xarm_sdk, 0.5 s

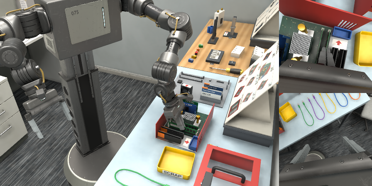R 481 -359 232, 46 9 -89, 20 -98 0, 110. L 632 138 44, 39 18 -90, 42 -91 0, 2. Base. Camera 1223 -523 857, -66 48 -58, 61 79 -3
right.set_servo_cartesian([481.1, -358.9, 232.5, -180.0, -27.7, 11.3])
right.set_gripper_position(850)
left.set_servo_cartesian([632.4, 138.0, 43.6, 179.8, -25.6, 24.9])
left.set_gripper_position(14)
base.move(0.0, 0.0, 0.0)

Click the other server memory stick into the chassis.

right.set_servo_cartesian([480.3, -359.0, 233.2, -180.0, -27.8, 11.3])
left.set_servo_cartesian([631.7, 137.8, 46.5, 179.8, -25.0, 24.8])
left.set_gripper_position(99)
base.move(-0.1, 0.0, 0.0)
